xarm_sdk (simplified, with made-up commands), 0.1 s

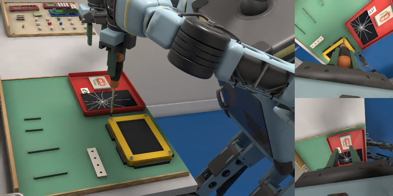R 417 -374 163, -2 -1 -100, -100 -1 2, 34. L 436 -106 201, 0 -1 -100, -76 -65 0, 29. Base. Camera 758 813 708, -36 -78 -52, -93 35 13
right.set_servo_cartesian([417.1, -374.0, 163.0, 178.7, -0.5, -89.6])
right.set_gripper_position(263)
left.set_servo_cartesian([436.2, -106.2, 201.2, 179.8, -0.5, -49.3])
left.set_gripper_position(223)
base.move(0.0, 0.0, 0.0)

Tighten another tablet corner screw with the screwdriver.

right.set_servo_cartesian([416.8, -374.1, 162.3, 178.6, -0.5, -89.6])
left.set_servo_cartesian([435.9, -106.5, 200.6, 179.7, -0.3, -19.3])
left.set_gripper_position(1)
base.move(-0.1, 0.0, 0.0)
